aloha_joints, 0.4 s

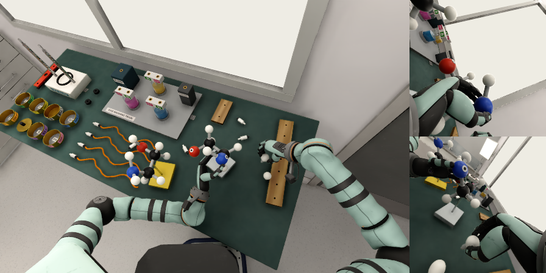R joints 15 66 -11 114 101 -66 10, 436 -280 115, 0 21 -98, 78 61 13, 20, tips 13 22 104, 18 55 105, 3 55 105. L joints 52 17 -87 99 -45 -85 -113, 407 -123 186, 30 -80 52, -95 -29 10, 30, tips 13 -18 104, 18 -60 105, 3 -61 105. Torso joints 290. Base. Camera 148 -155 850, 46 10 -88, -2 -99 -13
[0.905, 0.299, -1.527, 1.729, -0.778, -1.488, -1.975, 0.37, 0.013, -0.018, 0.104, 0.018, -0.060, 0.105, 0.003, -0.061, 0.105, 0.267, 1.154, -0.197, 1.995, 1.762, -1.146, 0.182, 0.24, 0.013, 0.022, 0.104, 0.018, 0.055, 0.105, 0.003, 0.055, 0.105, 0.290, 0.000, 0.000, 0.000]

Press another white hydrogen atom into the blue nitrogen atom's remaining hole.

[0.905, 0.299, -1.527, 1.730, -0.777, -1.488, -1.976, 0.19, 0.015, -0.034, 0.100, 0.017, -0.051, 0.103, 0.003, -0.055, 0.103, 0.238, 1.113, -0.080, 1.984, 2.060, -1.107, 0.056, 0.05, 0.014, 0.038, 0.100, 0.017, 0.045, 0.102, 0.004, 0.048, 0.103, 0.290, 0.000, 0.000, 0.000]
